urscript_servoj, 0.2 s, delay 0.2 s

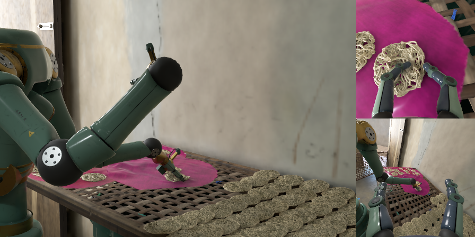R joints 49 30 -13 99 124 -84 24, 379 -75 1169, -18 98 -7, 91 20 36, 83, tips 0 -50 96, 0 49 97. L joints 17 6 24 80 -14 -51 98, 446 389 782, 54 45 -71, 52 -84 -14, 17, tips 0 16 96, 0 -12 98. Torso joints 404. Camera 438 -1083 1240, 0 99 -17, 100 0 2
servoj([0.8521, 0.5297, -0.2289, 1.7292, 2.1641, -1.4730, 0.4173]) # right
rq_move(0) # right
set_thumb([0.000, -0.050, 0.096]) # right
set_index([0.000, 0.049, 0.097]) # right
servoj([0.2964, 0.1005, 0.4211, 1.3886, -0.2435, -0.8881, 1.7162]) # left
rq_move(203) # left
set_thumb([0.000, 0.016, 0.096]) # left
set_index([0.000, -0.012, 0.098]) # left
set_torso([0.404])

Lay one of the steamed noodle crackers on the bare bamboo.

servoj([0.8521, 0.5299, -0.2287, 1.7303, 2.1643, -1.4726, 0.4180]) # right
servoj([0.2963, 0.1000, 0.4210, 1.3846, -0.2410, -0.8871, 1.7166]) # left
rq_move(253) # left
set_thumb([0.000, -0.015, 0.076]) # left
set_index([0.000, 0.028, 0.062]) # left
